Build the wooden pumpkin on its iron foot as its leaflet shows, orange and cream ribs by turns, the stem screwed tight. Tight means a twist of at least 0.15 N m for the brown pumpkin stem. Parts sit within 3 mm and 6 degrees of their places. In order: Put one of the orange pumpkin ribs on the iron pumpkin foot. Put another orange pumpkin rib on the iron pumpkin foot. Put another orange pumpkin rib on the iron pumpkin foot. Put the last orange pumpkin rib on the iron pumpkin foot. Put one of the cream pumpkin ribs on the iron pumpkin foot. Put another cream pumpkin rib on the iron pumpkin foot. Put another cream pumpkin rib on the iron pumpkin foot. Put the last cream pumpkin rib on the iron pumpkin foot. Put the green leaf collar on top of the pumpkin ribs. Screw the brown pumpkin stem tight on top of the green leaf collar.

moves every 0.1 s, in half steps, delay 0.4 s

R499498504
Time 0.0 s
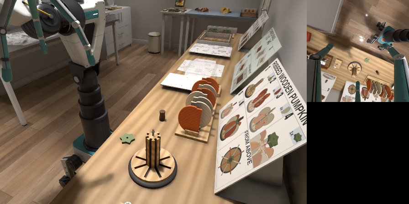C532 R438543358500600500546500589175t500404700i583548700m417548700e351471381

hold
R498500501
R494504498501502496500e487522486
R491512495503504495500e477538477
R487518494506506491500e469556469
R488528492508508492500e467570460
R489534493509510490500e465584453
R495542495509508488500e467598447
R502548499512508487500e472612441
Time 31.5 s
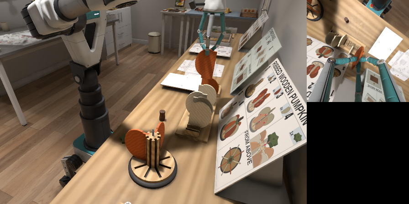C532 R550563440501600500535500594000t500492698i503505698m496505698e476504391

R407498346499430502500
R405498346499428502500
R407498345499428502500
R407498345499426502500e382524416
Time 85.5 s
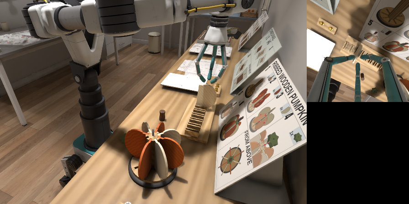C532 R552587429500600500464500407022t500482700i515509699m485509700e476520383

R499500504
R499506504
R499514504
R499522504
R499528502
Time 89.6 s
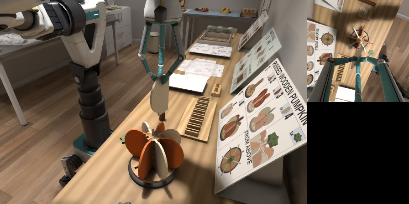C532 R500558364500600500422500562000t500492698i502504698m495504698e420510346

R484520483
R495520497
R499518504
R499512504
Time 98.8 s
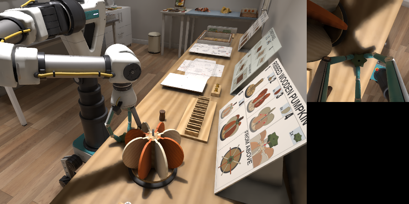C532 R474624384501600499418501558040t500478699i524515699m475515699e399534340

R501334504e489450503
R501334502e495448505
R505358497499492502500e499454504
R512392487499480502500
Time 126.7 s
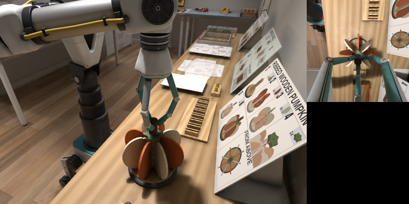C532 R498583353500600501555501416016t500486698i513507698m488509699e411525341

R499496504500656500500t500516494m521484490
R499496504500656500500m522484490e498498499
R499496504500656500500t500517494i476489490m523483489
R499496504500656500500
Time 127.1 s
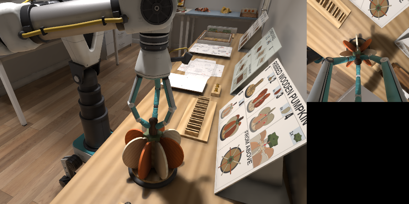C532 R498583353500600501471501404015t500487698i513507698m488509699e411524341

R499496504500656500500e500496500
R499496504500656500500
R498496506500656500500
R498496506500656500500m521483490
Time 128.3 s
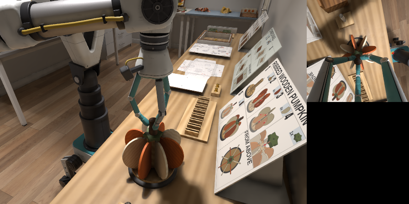C532 R498583352500600500477500597015t500486698i512507698m488508699e411522342

R501496504500636500500
R501496504500614500500
R501496504500574500500
hold
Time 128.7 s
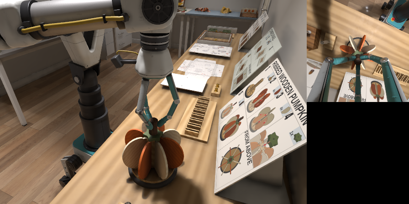C532 R498583352500600500551500586015t500486698i512507698m488508699e411521342

R499496504500514500500
hold
hold
hold
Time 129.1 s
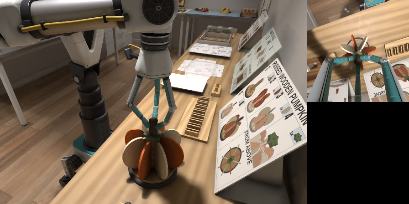C532 R498583353499600500594500535015t500486698i512507698m488507699e411521342

R501496504500498500500t500509497i489495496m512492495
R501496504500492500500t500499500i500500501m500500501
R501496504500468500500i501500500m499500500
R499498502500438500500t500499500i501501500m499501500
R499498502500400500500t500499499i502501499m499501499
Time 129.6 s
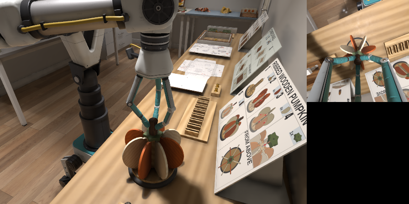C532 R498583353499600500596500529015t500486698i511507698m487507699e411521342

R499498502500372500500t500498500i502502500m498502500e498500499
R499498504500354500500t500495500i505503500m495503500
R499498504500348500500t500494501i505503501
R499496504500344500500t500496501i504502501
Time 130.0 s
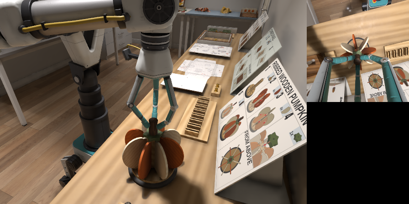C532 R498583353499600500588500548020t500483699i513508698m485508699e411521342

R498498501498344499500i502501501
R498498501498344499500
R499498504498344499500i501500500e494506498
R499496504500344500500
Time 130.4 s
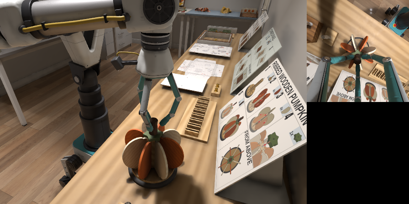C532 R499583353500600500537500593030t500478699i518511699m481511699e411521342

R499496504500344500500
R499496502500344500500
R499498502500344500500e496504499
R499498502500344500500
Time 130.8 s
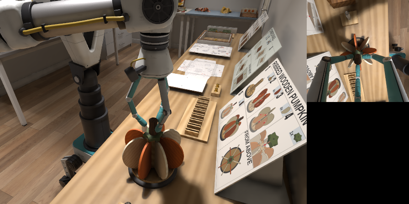C532 R498583353500600499443501582033t500477699i520512699m480511699e411523342

R499498504500344500500
R499498504500344500500
R497498503500344500500
R498496501500344500500e496504499
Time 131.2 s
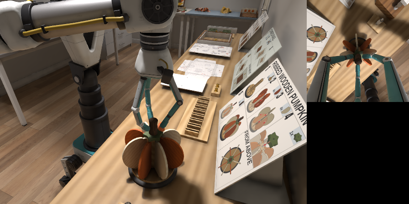C532 R498583353500600500400500509033t500477699i520512699m480511699e411523341

R499496502500344500500
R499496502500344500500
R499498504500344500500
R499498504500344500500e498504499
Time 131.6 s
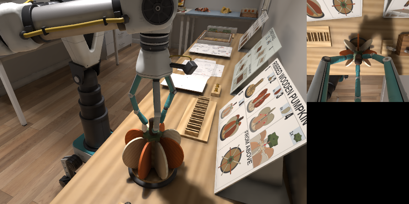C532 R498583353500600500429500430033t500477699i520512699m480511699e411524341

R499498504500344500500
R499496502500344500500
R499496502500346500500t500503500i498499500m502499500
R499498502500362500500t500505500i496498500m504498500
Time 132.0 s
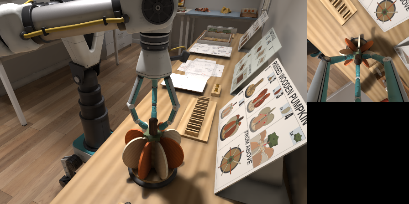C532 R498583353500600500508500400033t500477699i520512699m480511699e411524341

R499498504500386500500t500505500i496498500e500498500
R499498504500428500500t500505500i496498500m503498500
R499496504500470500500t500504500i496498500m503498500
R501496504500520500500t500503499i497498499m503498499
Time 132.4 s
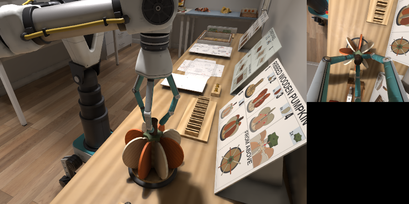C532 R498583353500600501581500442031t500479699i519511699m481511699e411525341

R499498502500560500500t500511496i486492495m514492495
R499498504500600500500t500516494i481489492m520488492
R499496504500628500500
R499496504500646500500t500514495i483491493m517489493
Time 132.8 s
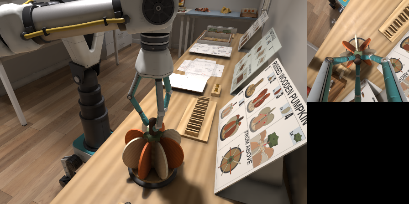C532 R498583353500600501598500478021t500484700i514509699m485509699e411525341

R499496504500652500500t500513496i483492493m516489493
R499496504500656500500t500514495i481491492m518487492e492494500
R499496504500656500500t500516494i478489490m521485490
R499496504500656500500t500518493i476488489m523484489
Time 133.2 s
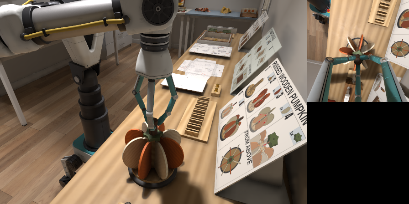C532 R498583353500600501572501430016t500486698i512506698m488508699e411525341

R499496504500656500500
R499496504500656500500
R499496504498656499500i475488489m523483489e498498499
R499496504500656500500
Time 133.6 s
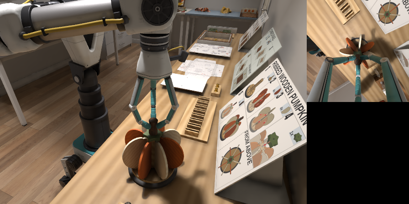C532 R498583353500600501493501400015t500487698i512507698m488508698e411524341

R498496506500656500500
R498496506500656500500e500496500
R498496506500656500500
R498496506500656500500
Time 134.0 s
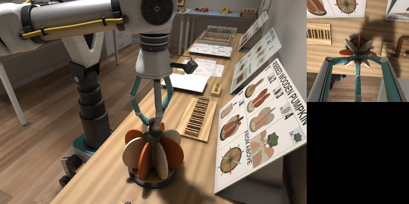C532 R499583352501600500419500441015t500487698i512507698m488508698e411524341

R498496506500656500500
R498496506500656500500e498492501
R500496506500656500500
R500496506500656500500t500519493i474489488m523483488
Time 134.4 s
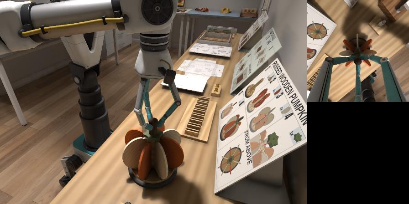C532 R498583352500600500401500513015t500487698i512506698m488508698e411523341

R501498504500656500500m523482488
R501496504500656500500
R501496504500656500500t500520493i473489488m524482488
R501496504500656500500i473488488e500496500
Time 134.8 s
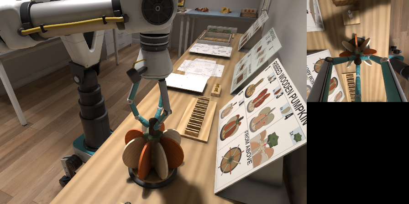C532 R498583352500600500456500590015t500486698i512506698m488507698e411522342

R501496504500652500500
R501496502500636500500
R501496502500612500500
R501496502500574500500
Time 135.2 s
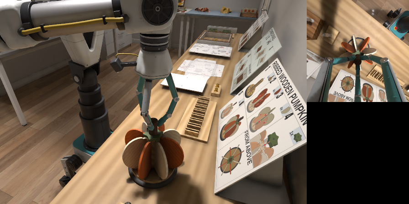C532 R498583353500600500541500591015t500486698i511507698m487507698e411522342

Rt500519493i475488489m524483488
hold
hold
hold
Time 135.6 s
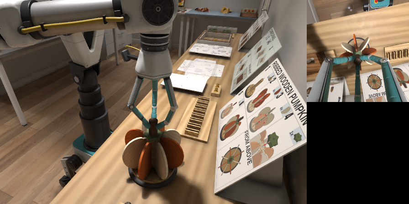C532 R498583353500600500589500546015t500486698i511507698m487507698e411521342

Rt500515495i481491492m518487492
R499496502500494500500t500505499i493497498m506496498
R499496502500470500500t500499500i501500500m499500500
R499496504500438500500t500499500i501501500m499501500
R499498502500402500500t500499500i501501500m499501500e498500499
R499498504500374500500t500499500i501501500m499501500
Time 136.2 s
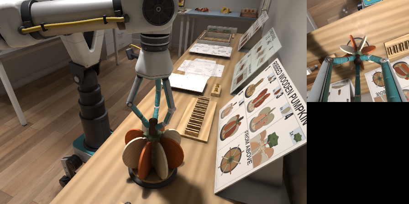C532 R498583353500600500595500530015t500486698i511507698m487507698e411521342

R499498504500358500500t500495500i505503500m496503500
R499498504498350499500t500494500i506503500m496503500
R499498504498348499500m496503500
R497498503498348499500i502501501e496502499
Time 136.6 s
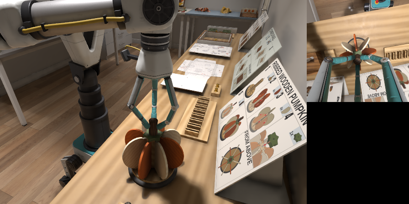C532 R498583353500600500584500555020t500483699i513508699m485508699e411521342

R499496502500348500500i501501501m499501501
R499496502500348500500
R499496502500348500500
R499498504500348500500
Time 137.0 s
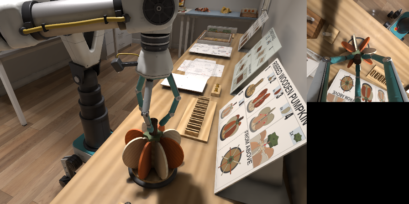C532 R498583353500600500518500598032t500477699i519511699m481511699e411522342

R499496504498346499500
R497498503498346499500e496504499
R499498502500348500500
R498498501500348500500
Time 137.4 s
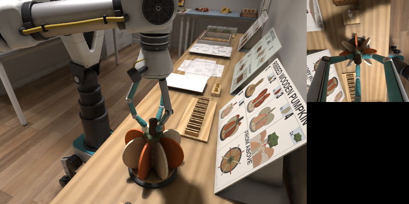C532 R498583353500600500438500579034t500477699i520512700m480512700e411522342

R499496502500348500500
R499496504500348500500
R499496504500348500500e498502499
R499498504500348500500
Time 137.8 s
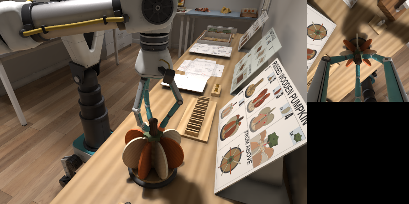C532 R498583353500600499401500515034t500477699i520512700m480512700e411523341

R499498502500348500500
R499496502500348500500
R499496502500348500500
R499498504500350500500t500501501i497498500m503498500e498502499
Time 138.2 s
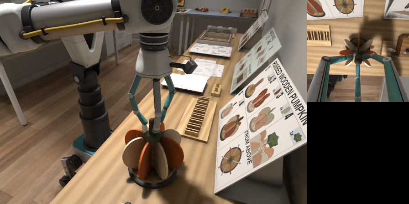C532 R498583353500600500431500428034t500477699i520512700m480512700e411524341

R499498504500366500500t500507501i496497500m505497500
R499496504500388500500t500504500i496497500m505497500
R499496504500428500500t500506500i495497500m505497500
R499498502500470500500t500504499i495498499m505497499
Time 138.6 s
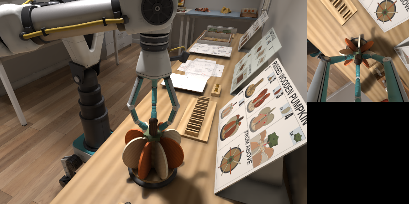C532 R498583353500600501509501400034t500477699i520512700m480512700e411525341

R499498502500518500500t500513496i485492494m515491494
R499498504500556500500t500513495i484491493m518490492
R499496504500594500500t500506498i493496497m509495496
R499496504500620500500t500507498i490496497m511493496
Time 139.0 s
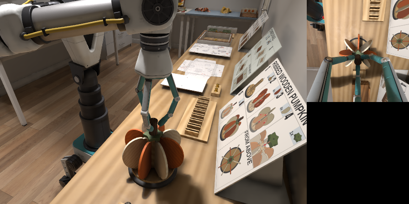C532 R498583353500600501569501427022t500482700i515508700m485509700e411525341

R499496504500636500500t500509497i487495495m512491495e498498499
R499496504500642500500i486494495m513490495
R499496504498644499500
R499496504500644500500t500511496i483493494m515489493e494492500
